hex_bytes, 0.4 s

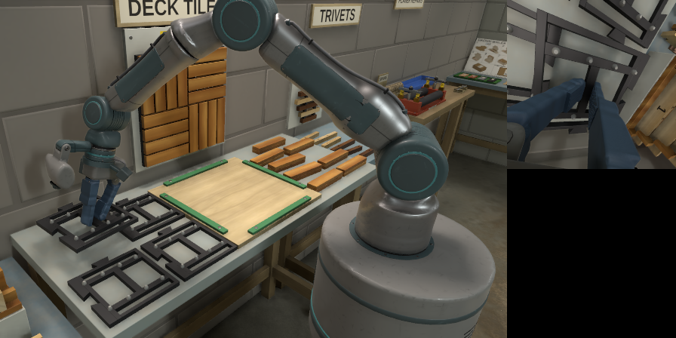R -353 522 782, -18 95 -24, -56 -31 -77, 13. Base. Camera 582, 2 43 90, 100 -5 0

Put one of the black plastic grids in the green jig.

8A63F15E57EE90C4ADE8E800800800
